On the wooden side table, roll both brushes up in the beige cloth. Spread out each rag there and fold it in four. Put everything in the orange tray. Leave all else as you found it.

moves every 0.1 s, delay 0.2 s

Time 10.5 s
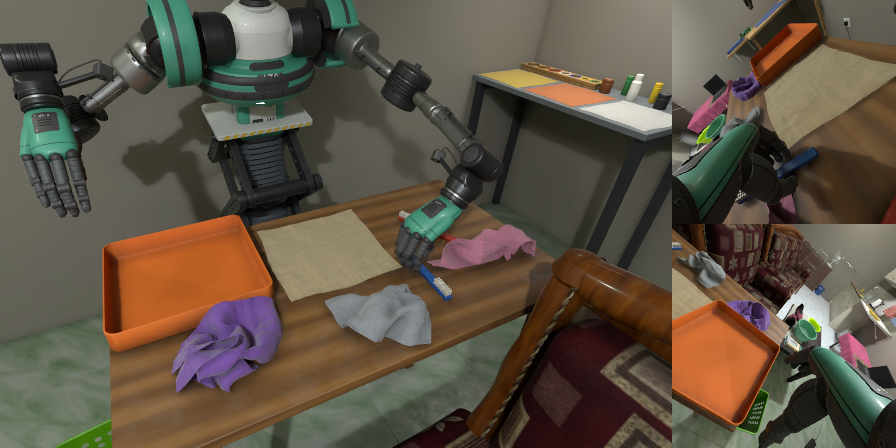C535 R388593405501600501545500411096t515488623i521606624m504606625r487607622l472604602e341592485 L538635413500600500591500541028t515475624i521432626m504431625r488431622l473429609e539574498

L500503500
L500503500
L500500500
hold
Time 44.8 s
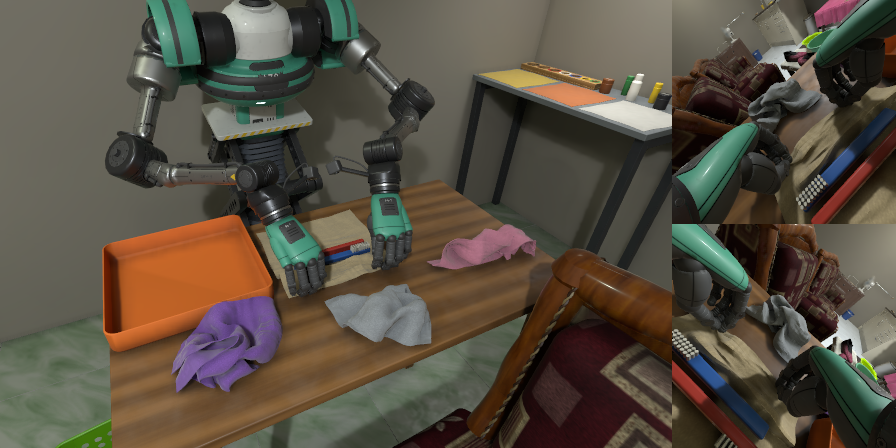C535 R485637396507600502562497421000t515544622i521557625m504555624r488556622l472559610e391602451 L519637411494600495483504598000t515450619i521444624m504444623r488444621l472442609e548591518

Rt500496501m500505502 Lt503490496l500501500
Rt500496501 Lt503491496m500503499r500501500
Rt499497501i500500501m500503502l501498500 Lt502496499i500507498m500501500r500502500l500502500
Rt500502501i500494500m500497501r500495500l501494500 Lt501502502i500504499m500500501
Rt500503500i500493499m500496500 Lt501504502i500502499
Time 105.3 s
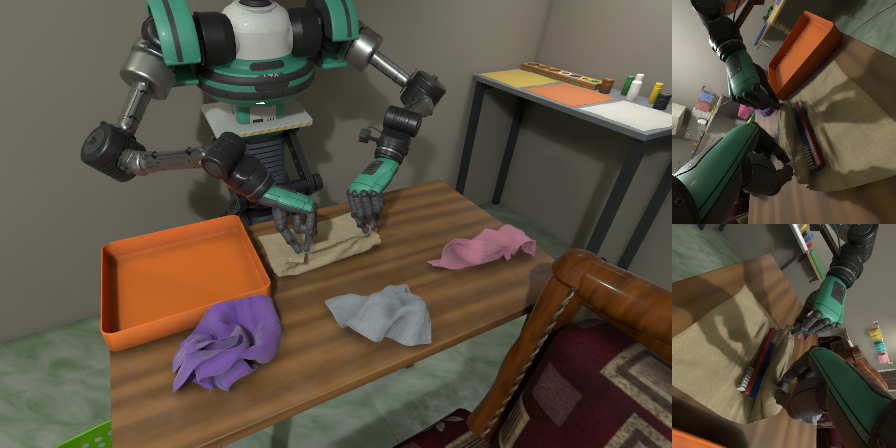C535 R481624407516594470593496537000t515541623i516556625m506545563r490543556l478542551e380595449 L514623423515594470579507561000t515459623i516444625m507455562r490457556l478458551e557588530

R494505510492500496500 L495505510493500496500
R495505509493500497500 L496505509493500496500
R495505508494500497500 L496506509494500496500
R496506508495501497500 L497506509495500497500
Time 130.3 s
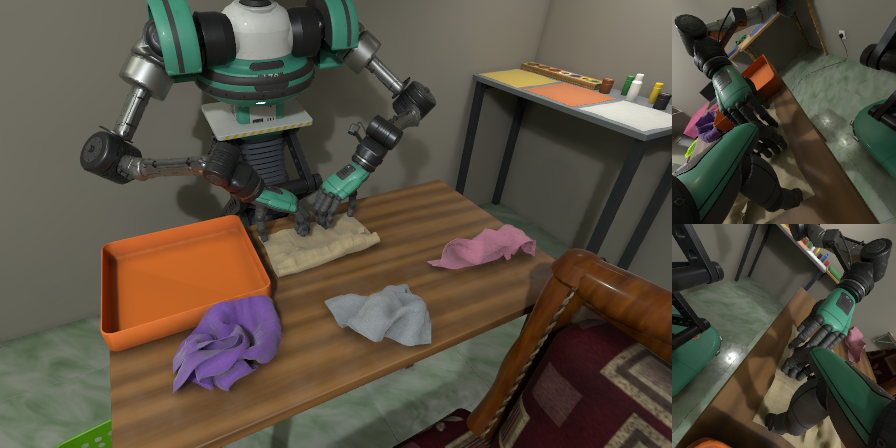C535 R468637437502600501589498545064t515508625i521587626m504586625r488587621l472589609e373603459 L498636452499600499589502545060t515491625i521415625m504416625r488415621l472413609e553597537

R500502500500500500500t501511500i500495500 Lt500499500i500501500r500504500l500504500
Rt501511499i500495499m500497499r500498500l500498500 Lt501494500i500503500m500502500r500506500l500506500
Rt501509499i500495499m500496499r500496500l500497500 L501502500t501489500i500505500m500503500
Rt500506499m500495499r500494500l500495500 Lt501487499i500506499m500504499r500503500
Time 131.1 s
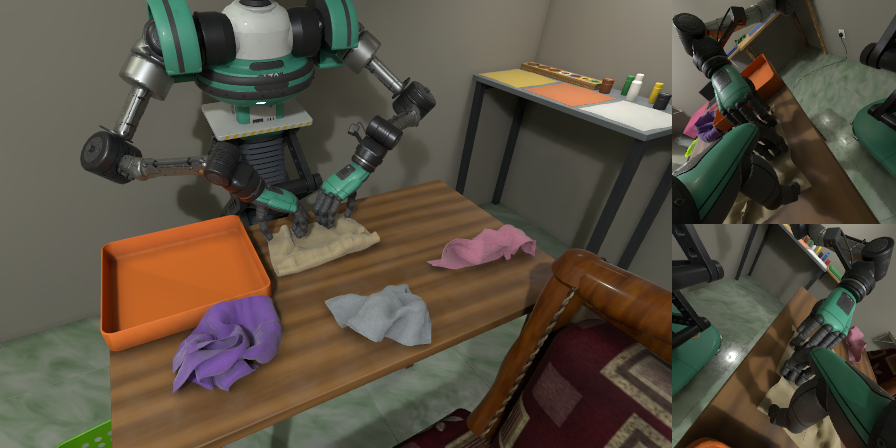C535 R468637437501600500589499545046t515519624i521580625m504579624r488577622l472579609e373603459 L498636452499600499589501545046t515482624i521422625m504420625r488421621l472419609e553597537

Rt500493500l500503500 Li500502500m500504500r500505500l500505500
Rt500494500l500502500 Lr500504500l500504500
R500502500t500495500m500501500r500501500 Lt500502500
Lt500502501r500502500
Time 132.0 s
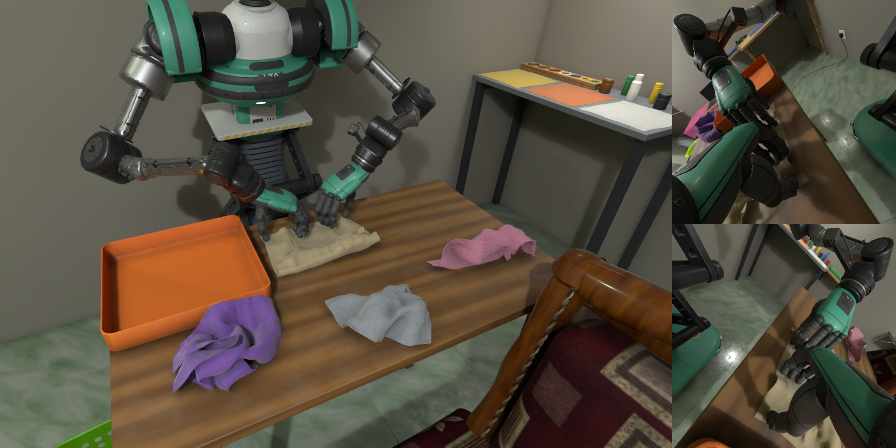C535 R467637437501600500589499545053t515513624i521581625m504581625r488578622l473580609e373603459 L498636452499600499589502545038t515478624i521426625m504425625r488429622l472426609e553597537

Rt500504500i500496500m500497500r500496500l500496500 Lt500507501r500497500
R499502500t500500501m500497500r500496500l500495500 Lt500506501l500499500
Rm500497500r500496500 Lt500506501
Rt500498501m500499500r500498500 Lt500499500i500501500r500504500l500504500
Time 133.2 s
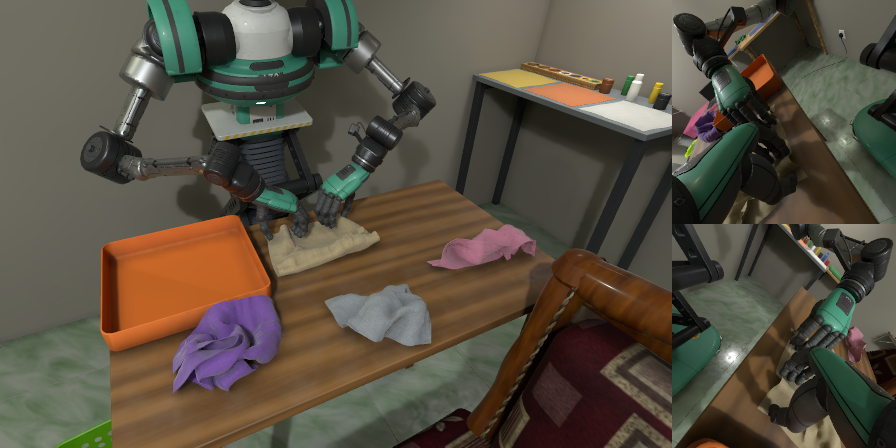C535 R468637437501600500589499545046t515517624i521578625m504578625r488579622l472581609e373603459 L498636452499600499589502545031t516473624i521428625m504426625r488429622l472427609e553597537

Lt499502500r500502500
R500502500t500501500i500499500r500496500l500496500
Rt500507500i500497500m500499500r500494500l500494500 Lt499505501i500499500m500499500r500497500l500497500
Rt501512500i500495500m500498500 Lt499508501i500497500m500497500r500493500l500493500
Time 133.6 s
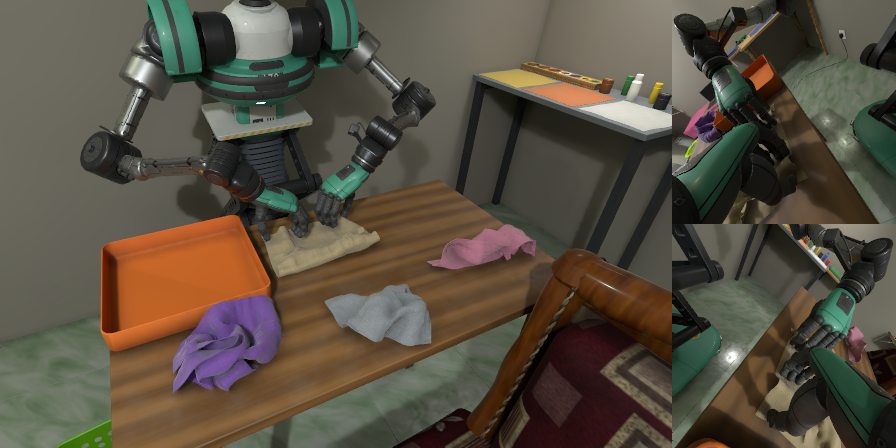C535 R468637437501600500589498545051t515513624i521579625m504578625r488579622l472581609e373603459 L498637452498600499589502545030t516473623i521429625m504428625r488432622l472430609e553597537

Rt501513499i500494500m500497500 Li500496500r500492500l500492500
Rt501512499i500494500m500497500r500498500l500498500 L501502500500500500500t500509501i500497500
R500502500i500495499m500496500r500496500l500497500 Lt500509501
Ri500495499m500496499r500495500l500496500 Lt500507501i500501500m500501500r500501500l500501500
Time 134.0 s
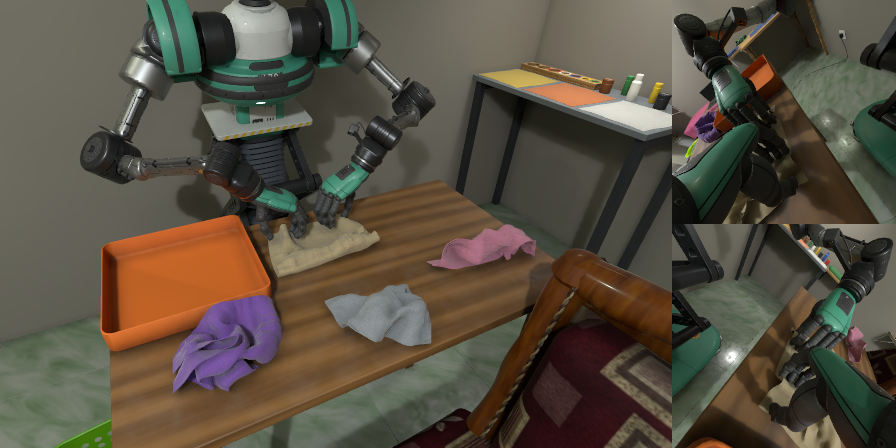C535 R468637437502600500589498545035t516525623i521574625m504576625r488573622l472575609e373603459 L498636452499600499589502545037t515477624i521425625m504425625r488425622l472423609e553597537

Rt499500500m500496500r500495500l500495500 Li500502500
Ri500498500 Lt500501500i500499500m499500500r500504500l500504500
Rt500498501r500498500l500497500 L501502500t500495500i500501500m500501500r500505500l500505500
Rr500498500 Lt501491499i500504500m500502500
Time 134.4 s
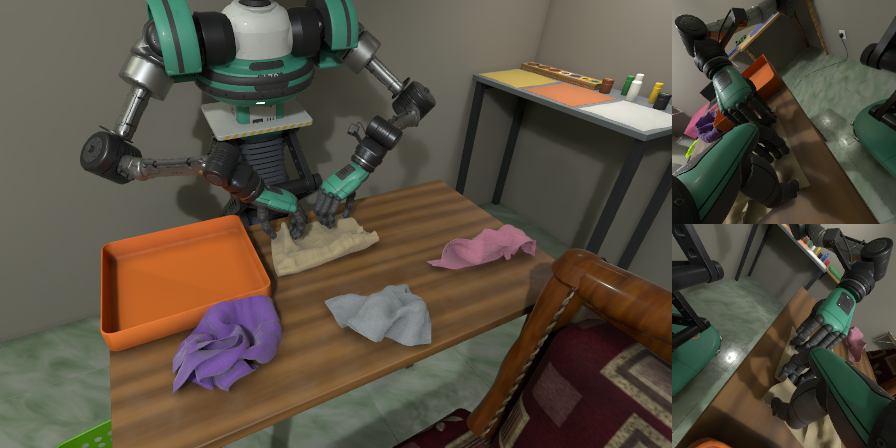C535 R467637437502600501589498545027t516528623i521569624m504571625r488567622l472570609e373603459 L498636452499600499589502545039t515480624i521426625m504426625r488426622l472424609e553597537

Rt500497501 Lt501489498i500506499
Rt500501500i500498500m500498500l501498500 Lt501489498i500505499m500503499r500502500l500502500
Rr500499500 Li500505499m500503499r500503500l500503500
Rt499499500i500499500 Lt500496500m500503500
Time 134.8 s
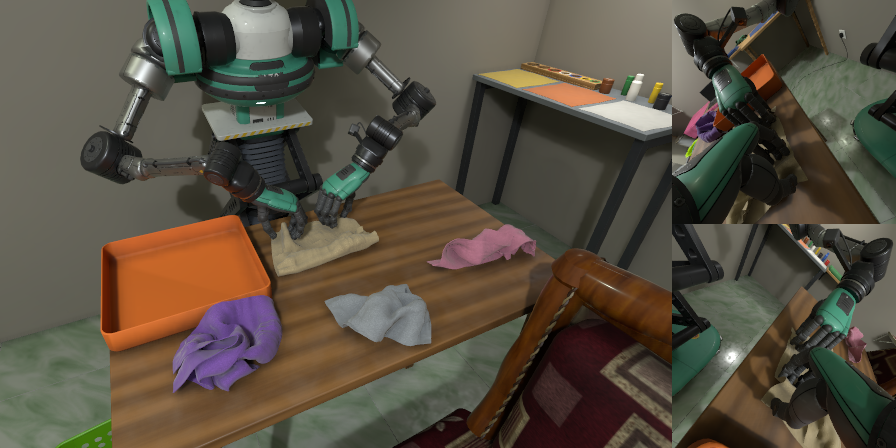C535 R468637437502600500589498545027t516528624i521569625m504570625r488566622l472568609e373603459 L498637452499600499589502545025t516469623i521430625m504428625r488430622l472428609e553597537

Rr500499500l500499500 Lt500497500i500504500m500503500r500502500l501502500
L500502500r500502500l501502500
Rt500498500 Lt499501500i500502500m500502500r500503500l500503500
Lt499503501l500503500
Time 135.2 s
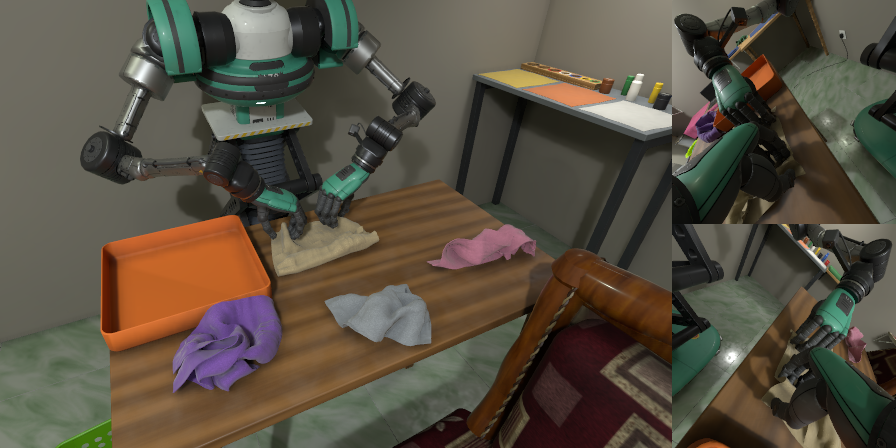C535 R468637437502600501589498545026t515528623i521569625m504569625r488564622l473566609e373603459 L498637452498600499589502545018t516465622i521433625m504431624r488434622l473432609e553597537

Rt500498501 L501502501t499504501i500500501
Rt500502500i500497500m500499500
Rt500507499i500495499m500498499 Lt499505501r500498500l500498500
Rt500509498i500494499r500499500 Lt500506501i500499500m500500501r500496500l500496500
Ri500494499m500498500l500499500 Lt500506501r500496500l500496500
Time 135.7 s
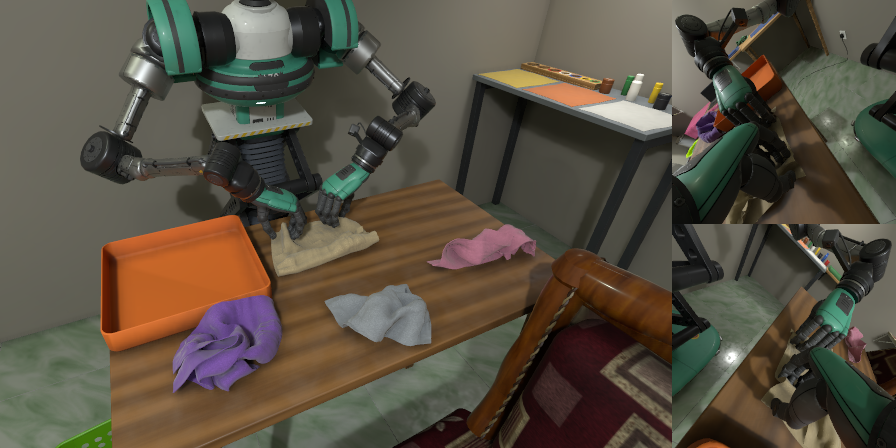C535 R468637437502600501589498545024t515529623i521569625m504568625r488564622l473566609e373603459 L498637452498600499589502545021t515469623i521432625m504432624r488435622l472434609e553597538

R499502499i500494499m500498500 Lt500502501i500501500m500499501r500501500l500501500
Rt500502500m500498500r500498500l500498500 Lt500497500i500504500m500500499r500505500l500504500
Rt500502500i500494499m500498500 Lt501493499i500507499m500501500
Lt501491498i500508498m500502499l500503500
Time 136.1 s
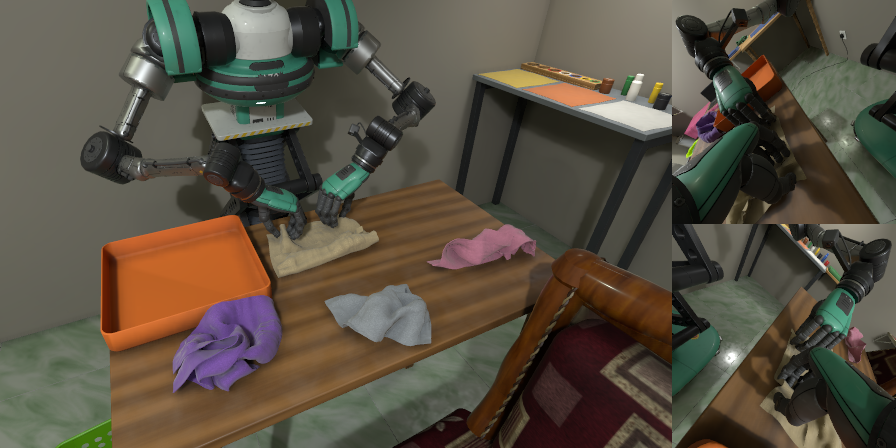C535 R468637437502600501589498545015t516536622i521566625m504565624r488563621l472565609e373603459 L498636452498600499589502545023t515470624i521431626m504432625r488435622l472433609e553597537

Rr500498500l500499500 L501502500
Rt500498501i500495499m500499500l500498500 L501502500t500498500i500506499r500501500l500502500
Rt500496502i500496500 Lt499503501i500503500
Rt500495502i500497500m500500501 Lt499505502i500502500m500500501r500501500
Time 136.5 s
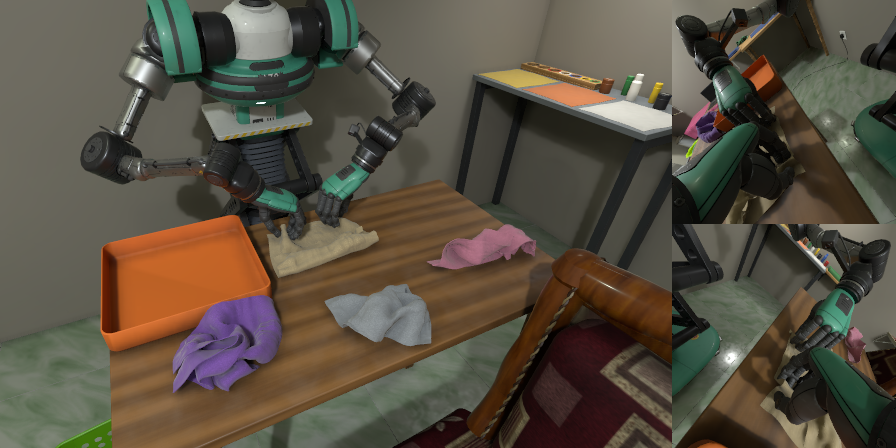C535 R468637437502600501589498545013t516536622i521566625m504564624r488561621l472563609e373603459 L498637452498600499589502545013t516462622i521435625m504434624r488438622l472436609e553597537

R499503499r500499500l500499500 Lr500501500l500501500
Rr500498500l500499500 Lr500501500
Rm500499500l500498500 Lm500501500r500502500l500501500
Rl500499500 Lt500503501
Rt499498501r500501500l500501500 Lr499500500
Rt499499501i501500500m500498500r500503500l500504500 Li500502500m500502500r500498500l500498500
Rt500502500i500498500m500499500r499500500l500501500 Lt500502500i500501500m499500500r500499500l501500500
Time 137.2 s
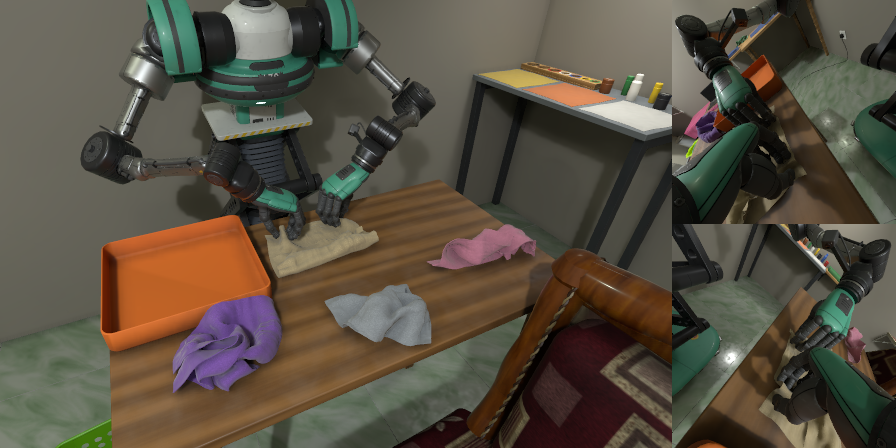C535 R468637437502600501589498545016t516533624i521566625m504563625r488559621l472561609e373603459 L498636452498600499589502545015t516465623i521435625m504434625r488440622l472438609e553597537

R499502499t500506498i500495499m500498499l500499500 L501501500t500497499i500503499m500501499r500501500
Rt500510497i499492498m500497499r500498500l500497500 Lt500492498i500505499m500502499l500501500
Lt500491498i500506499
hold
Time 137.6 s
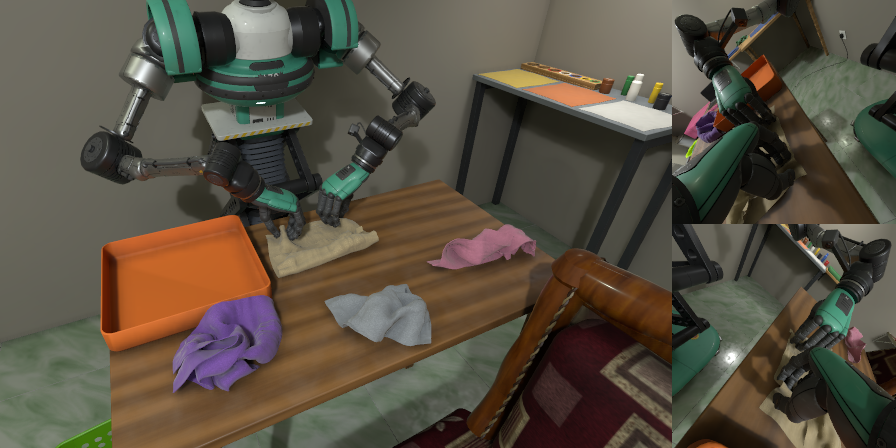C535 R468637437502600501589498545012t516537623i521566626m504562625r487559621l472562609e373603459 L498636452498600499589502545014t516464623i521435625m504435625r487440622l473438609e553597537

R498501500r500499500 L500500501m500501500l500501500
Ri500495499m500499500l500499500 Lt500498499i499505498m500502500r500501500l500502500
Rr500499500 L500500500
Rt500501500i500498500r500499500 Li500502500r500501500
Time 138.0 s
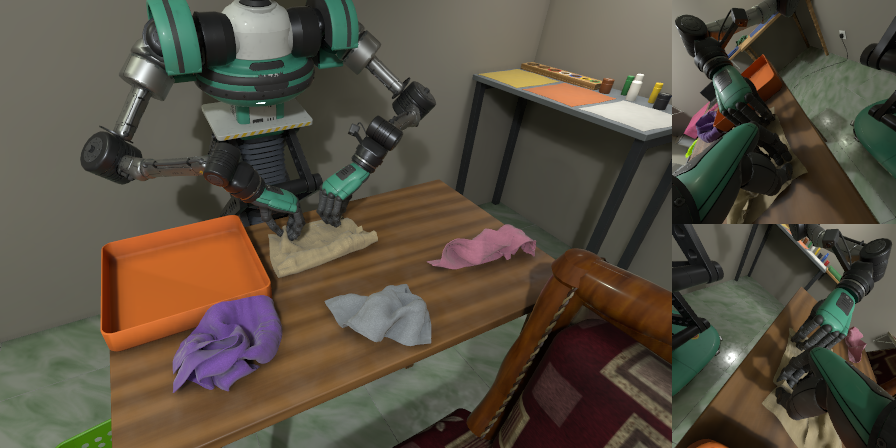C535 R467637437502600501589498545000t516544621i520559624m504559624r488558621l472560609e373603459 L498637452498600499589502545002t516456621i521441624m504438624r487440622l472439609e553597538

Ri500498500m500499500r500499500l501499500 Lt500501501i500499501r500501500
Rr500499500 Lt499506504i501499502m500502501r500505500l500505500
Rt500502500i500498500m500499500r500499500l500499500 Li500501501m500503501r500506500
Ri500497499m500499500r500498500l500499500 Lt500502502i500503501m500503501r500506500l500506500
Rt500503499l500498500 Lt500497500i500504500m500504500r500506500l501506500
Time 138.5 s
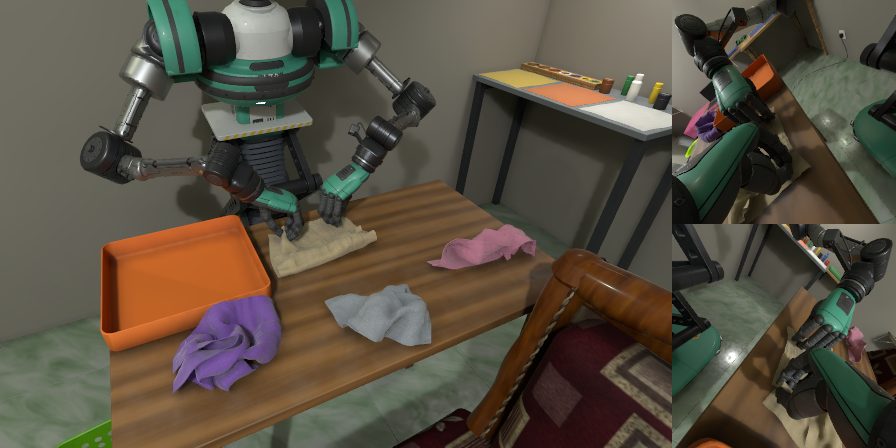C535 R467637437502600501589498545000t516544622i520558624m504558624r488557621l473558609e373603459 L498636452498600499589502545003t515460624i521442625m504440625r487445622l472443609e553597537

Rm500498500 Lt500496500i500505500m500505500r500506500l501506500
Ri500497499r500499500 Li500506500m500505500
Lt500496500m500505500
Lt500496500i500507498m500505500l500501500
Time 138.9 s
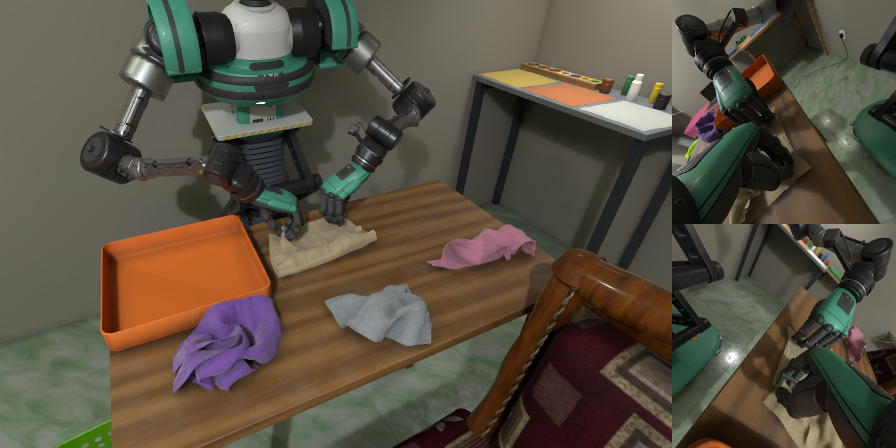C535 R467637437502600501589498545000t516544622i520558624m504557624r488555621l472557609e373603459 L498636452498600499589502545000t515457624i521446626m504446625r487452622l473450609e553597537

Li500507498m500505500
Li500504499m500503500
Lt501494498i499506498m500501499
Lt501488496i499510496m500504498
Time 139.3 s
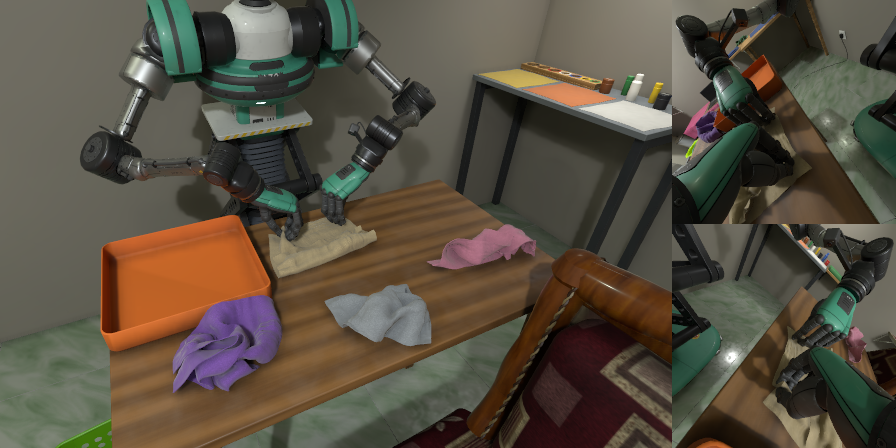C535 R467637437502600501589498545000t516544622i521558624m504556624r488554621l473556609e373603459 L498636452498600499589502545000t514457625i522448626m504450626r487453622l472451609e553597537

Lt502485495i499512496
hold
hold
Lm501504498
Lt502486495i497510496
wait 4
L500498500t502488496i498509497m500503499r500499500l500499500
L500496500t501493498i499506498m500501499l500498500
L500494500t501504499i499498499m500494500r500492500l500493500
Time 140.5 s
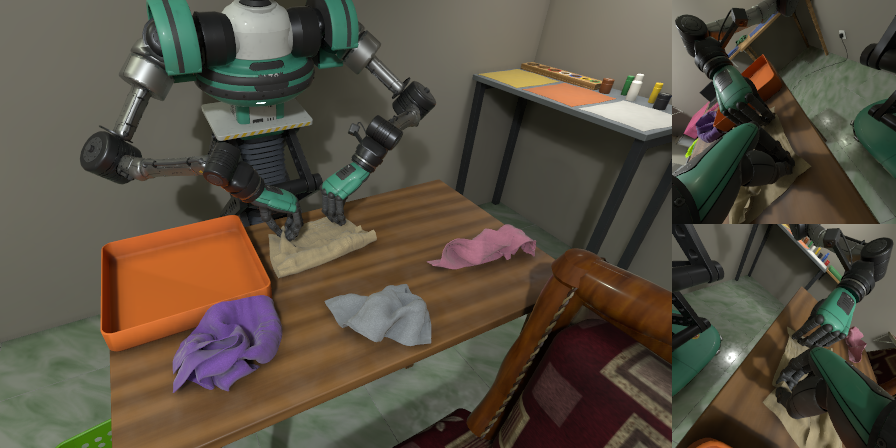C535 R467637437502600501589498545000t516544622i521558624m504556624r488554621l473556609e373603459 L498636452499600499589502545000t514455625i522449626m504451625r487453622l472451609e553597537

L500494500t501501500i499501500m500499500r500497500l500497500
L500495500t501506499i500496499m500494500r500493500l499493500
L500497500t501501500i500498500m500499500r500498500l500498500
L499498500t501506500i500493500m500493500r500493500l500494500
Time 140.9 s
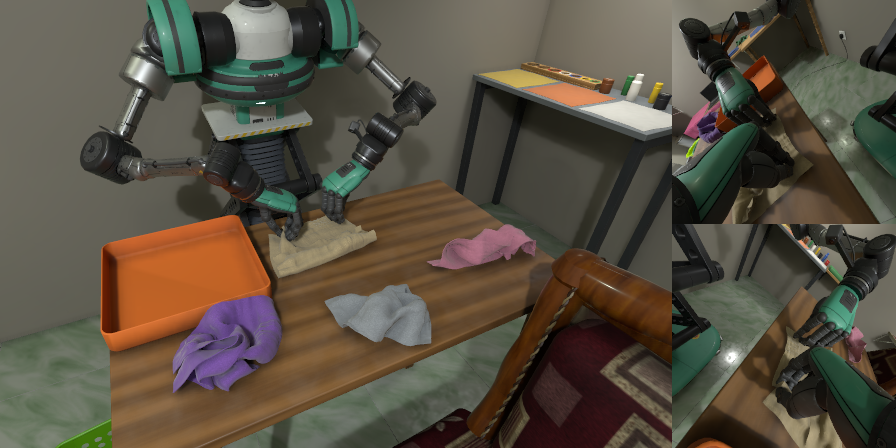C535 R467637437502600501589498545000t516544622i521558624m504556624r488554621l473556609e373603459 L498634452499600499589502545000t514459625i521448626m504448626r487448622l472446609e554596537

L499498500t500502500i500498500m500498500r500499500l501498500
L498498500t500507500i500494500m500493500r500494500l500493500
Lt500501500i500499500m500499500r500499500l500499500
L498499499t500506500i500494500m500494500r500494500l500494500
